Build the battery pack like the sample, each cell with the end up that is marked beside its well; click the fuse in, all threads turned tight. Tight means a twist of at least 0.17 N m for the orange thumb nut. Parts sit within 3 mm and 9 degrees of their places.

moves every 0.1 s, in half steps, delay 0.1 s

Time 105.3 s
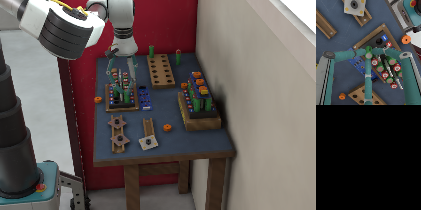C533 R470686555500600500451500587018t500486699i513508700m486508700e445595469

Rt500498500m499501500
hold
R498488501t500499500
R498474501
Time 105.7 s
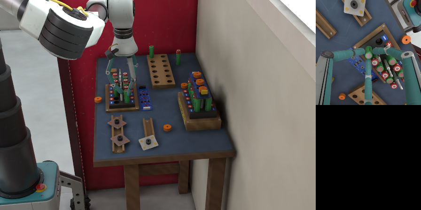C533 R470686555500600500451500587021t500484699i515509699m485509700e445595469

R499446504
R500414506e512454493
R506388514500502500500
R513374527501504498500
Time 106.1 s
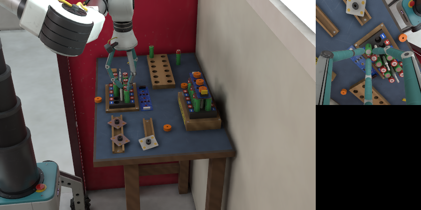C533 R470676556500600500451500587021t500483699i515509699m485509700e447588469

R523384546501508498500
R535400568499510496500
R548428590500512494500
R556456607500514492500
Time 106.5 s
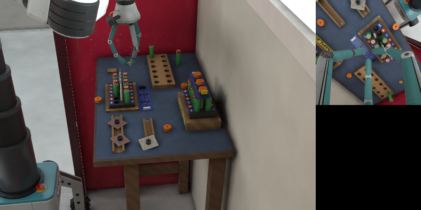C533 R475657564502600500455501589021t500483699i515509699m485509700e453581477

R560480614502516492500
R563492617503518490500e532496609
R563496617503518490500
R563498617503518490500
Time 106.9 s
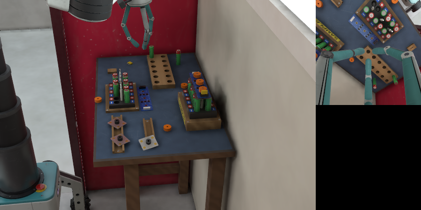C533 R487653583507600501464502593021t500483699i515509699m485509700e460580497

R563498617503516490500
R563498617505516489500
R563496617505516489500
R563498617505516489500
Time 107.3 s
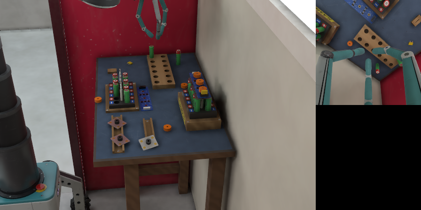C533 R499653603512599501474502596021t500483699i515509699m485509700e461580518

R563502617505516489500
R562512615505516489500
R556534605505516491500
R546566588503512490500
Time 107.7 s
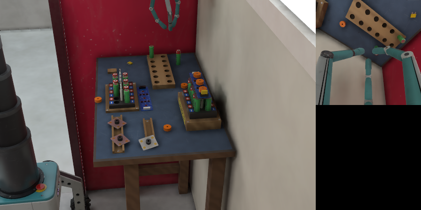C533 R510655623517599502483501599021t500483699i515509699m485509700e457580542

R534596563502510492500e450532606
R520614541
R511606520
R502584509
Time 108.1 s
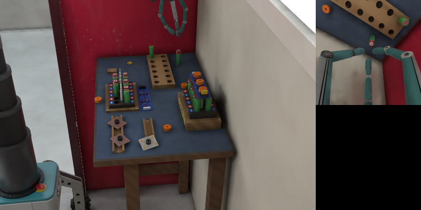C533 R517671634519598502489500599021t500483699i515509699m485509700e449587559

R499552502
hold
R498508499
hold
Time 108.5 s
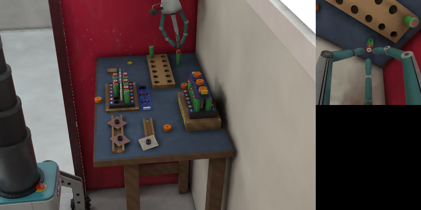C533 R517680635520598502489500599021t500483699i515509699m485509700e446590562

hold
hold
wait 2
R497496497
R495496496
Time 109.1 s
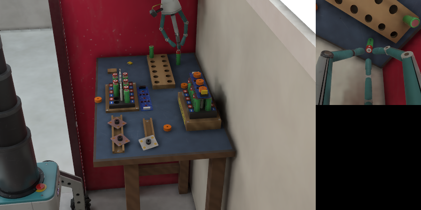C533 R517680635520598502489500599021t500483699i515509699m485509700e446590562

hold
hold
hold
R498508499t500497500i503501500m498501500
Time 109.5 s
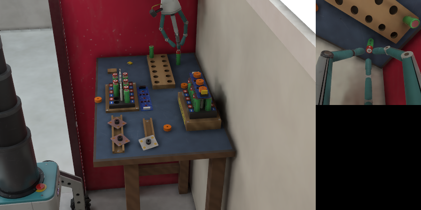C533 R517680634520598502489500599021t500483699i515509699m485509700e446590561

R498518499501500498500
R498532499m498501500
R498536499
R496528499
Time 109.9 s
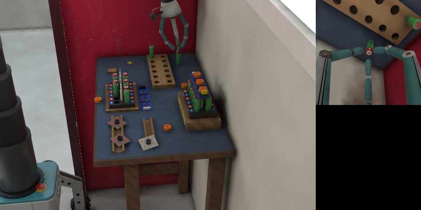C533 R517685634521598503489500599027t500480699i518510699m483510700e444593563

hold
R496502499
hold
hold
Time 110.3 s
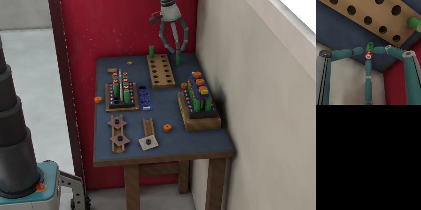C533 R517687634521598503489500599027t500480699i518510699m483510700e443594564

hold
Rt500505500i496498500m505497500
hold
Rt500505500i496498500m505497500
Rt500505500i496498500m505497500
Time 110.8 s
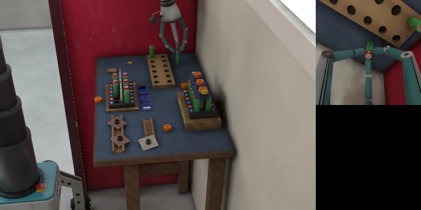C533 R517687634521598503489500599017t500485700i514508699m487507700e443594564

Rt500505500i496498500m505497500
Rt500502499i497498499m504497498
Rt500506497i492495496m509494495
Rt500508496i489494495m512493494
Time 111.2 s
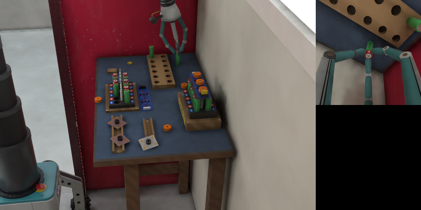C533 R517687634521598503489500599015t500487699i513507699m489506700e443594564

Rt500508497i490495496m511494496
hold
hold
R496482499
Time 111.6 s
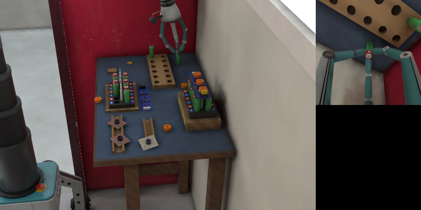C533 R517687634521598503489500599014t500487699i513507699m489506699e443594564

R497462497
R495426495
R491398487e548456441
R481380478e554448424
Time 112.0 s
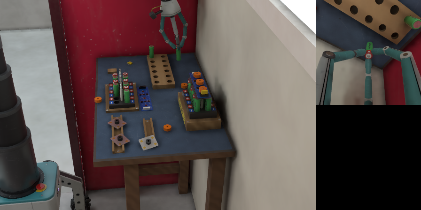C533 R517677634521598503489500599014t500487699i513507699m489506699e448590558

R472378465e553448413
R455394444e550460394
R442414426e544472379
R428446408e534490368
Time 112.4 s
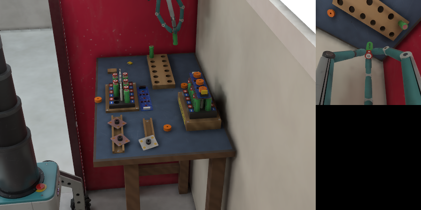C533 R511659626522598503489500599014t500487699i513507699m489506699e458582539

R420472399e522504367
R415492394e511512368
R415500394
R415502394499500504500
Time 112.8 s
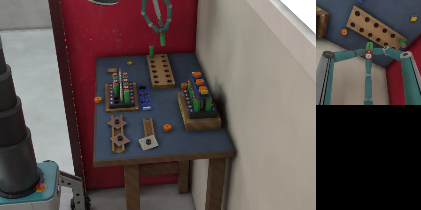C533 R497655608522597503489499599014t500487699i513507699m489506699e461583516

R415502396
R415500396
R415500396
R415500396
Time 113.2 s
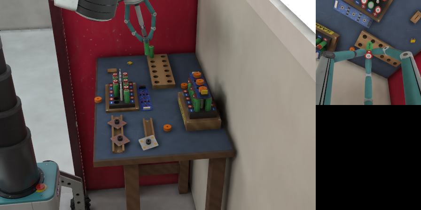C533 R483656589521598503489499599014t500487699i513507699m489506699e458586496

R417498396
R417500396e463498392
R418508399
R426536409
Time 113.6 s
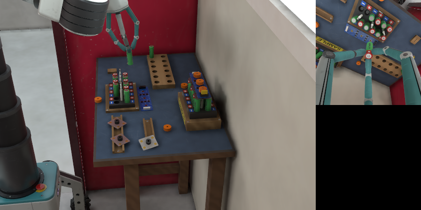C533 R469656571521598503489499599014t500487699i513507699m489506699e452586477

R437568427
R458596451
R476606473
R488594490
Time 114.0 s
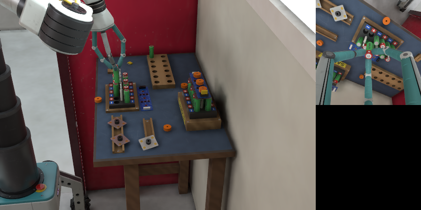C533 R460670560521598503489499599014t500487699i513507699m489506699e444594468

R494568498
R496538501
hold
hold
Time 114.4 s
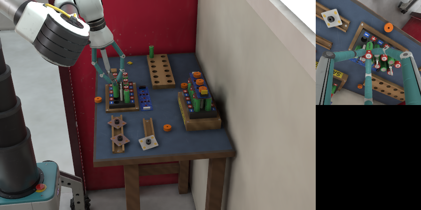C533 R460680560521598503489499599014t500487699i513507699m489506699e442599468

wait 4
R499498504
hold
hold
hold
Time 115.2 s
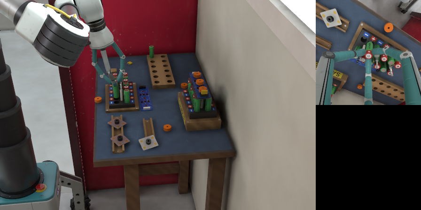C533 R460680560521598503489499599014t500487699i513507699m489506699e442599468

R499500504
R496506505t500506498i490494496
R496518505
R497528503e496508499
R499532502e495508496
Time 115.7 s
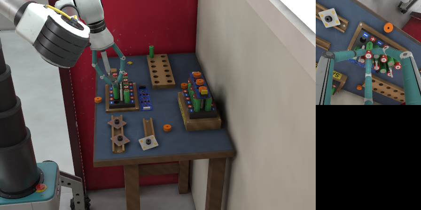C533 R460683560520598503489500599014t500487699i513507699m489506699e442600469

R502528501e495506496
hold
hold
R498500501
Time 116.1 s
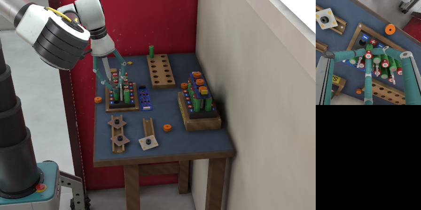C533 R460686560521598503489499599014t500487699i513507699m489506699e442601469

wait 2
Rt500503499i495497498m505497498
Rt500501500i500500501m501500500
Rt500499500i501501500m499501500
Rt500498500i501501500m499501500
hold
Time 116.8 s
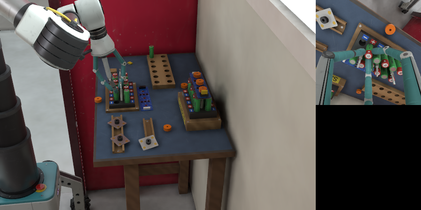C533 R460686560521598503489499599017t500486699i514508699m488507700e442601469

Ri501500500
R499490504
R499476504i499500500
R500450508500502500500m498501500
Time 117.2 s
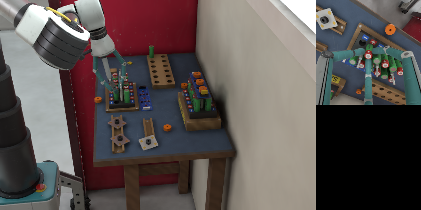C533 R460686560521598503489499599019t500484699i515508699m487507700e442600469

R503420513t500499500i499500500
R513408537502506501500i501500500
R523422568505508504500
R534448596507512506500
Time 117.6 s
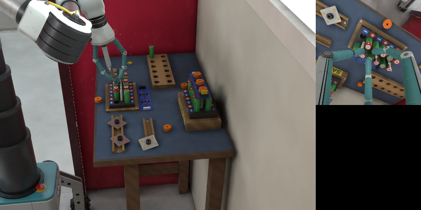C533 R462673564520598504491498600020t500484699i514508699m486508700e446596473

R539474614506516508500e544494595
R541488621506516508500
R543494624506516508500
R545496624507516506500
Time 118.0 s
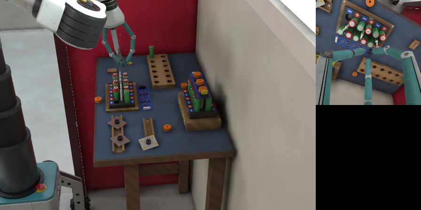C533 R469669583516599505500495600021t500483699i515508699m485508700e454596491

R543498624509516507500
R543498624509516507500
R543498622509516507500
R543496624507518506500
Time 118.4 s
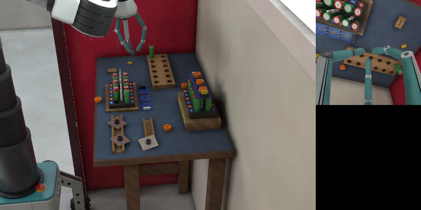C533 R476669604512599508510491599021t500483699i515508699m485508700e456597511

R543496624507518506500
R543496624506516508500e494488621
R543498622506516508500e487484623
R539510614507514506500e479488621
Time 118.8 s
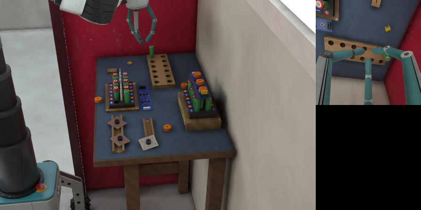C533 R484669626508599510521488597021t500483699i515508699m485508700e455595532

R533534598507514504500e470500610
R524550571506510502500
R512554539
R505540514
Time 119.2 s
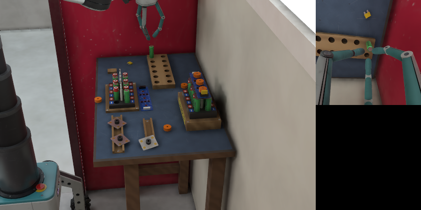C533 R490675642505599513528486595021t500483699i515508699m485508700e450596548

hold
hold
R498500499500500500500
hold
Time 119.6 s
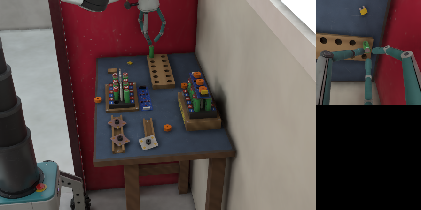C533 R490679643506599513529486595021t500483699i515508699m485508700e449597549

R498498501
hold
R498498501t500497501i502502501m497501500
R498506501
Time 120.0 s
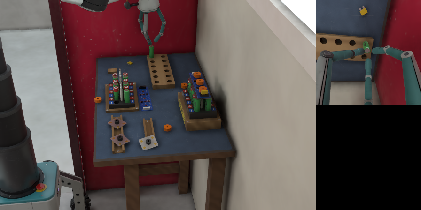C533 R490679643505599513529486595022t500483699i515508699m485509700e449597549

R496516501i502502500m498501500
R496532501t500499500
R496540499
R498532499
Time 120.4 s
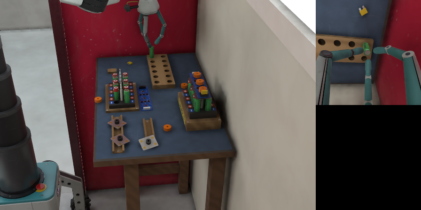C533 R490684643505599513529486595027t500480700i517510699m483510700e448599550

hold
hold
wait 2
Rt500506500i496497500m505498500
hold
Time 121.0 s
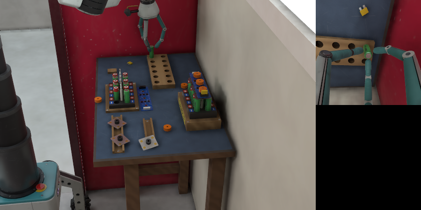C533 R490686643505599513529486595027t500480700i517510699m483510700e447600551

Rt500506500i496497500m505497500
Rt500506500i496498500m505497500
Rt500501500i496498500m501499500
Rt500504499i496498499m505497498
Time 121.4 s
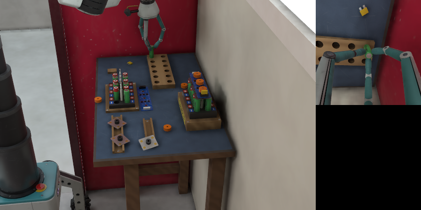C533 R490686643505599513529486595016t500487700i513508700m488508701e447600551

Rt500508496i491495496m510494495
hold
Rt500506498i493496497m508495497
hold
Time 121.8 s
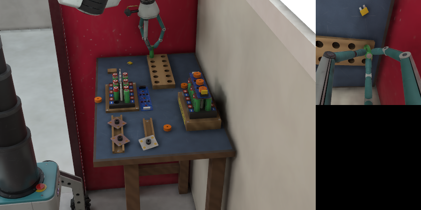C533 R490686643505599513529486595014t500488699i512507699m488507699e447600551

hold
R498482501
R496462499
R496428499
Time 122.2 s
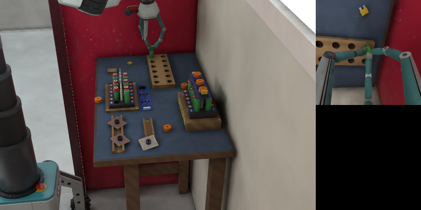C533 R490685643505599513529486595014t500488699i512507699m488507699e448600550

R497400495
R495380488e532446474
R489372478
R485376458
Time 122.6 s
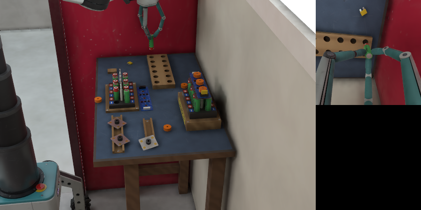C533 R489668642506599513529486595014t500488699i512507699m488507699e453592545

R477388440t500507498i491495497m510494497
R470414415t500508497i490494496m511494496
R463442394
R460468381
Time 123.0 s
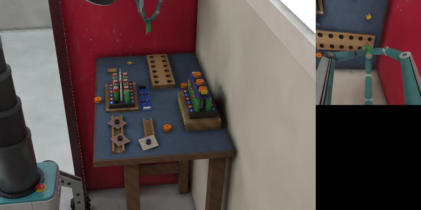C533 R486650631506599514529485595014t500488699i512507699m488507700e458588530

R457486376m511493496e507508375
R457494376498500501500
R455498376
R455500376
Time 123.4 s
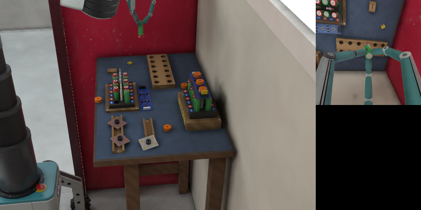C533 R479648609506599514529485595014t500488699i512507699m488507700e459590507

R455500376t500506498i491495496m510494496
R457498376t500505499i493496497m508495497
R457498376
R457498376
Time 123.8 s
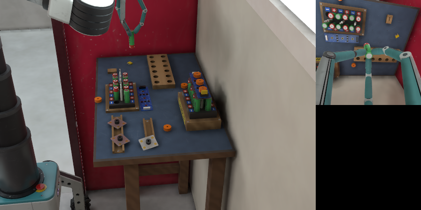C533 R472648587506599513529486595014t500488699i512507699m488507700e454591486

R457502376
R458522383e440494380
R461544392
R470576415
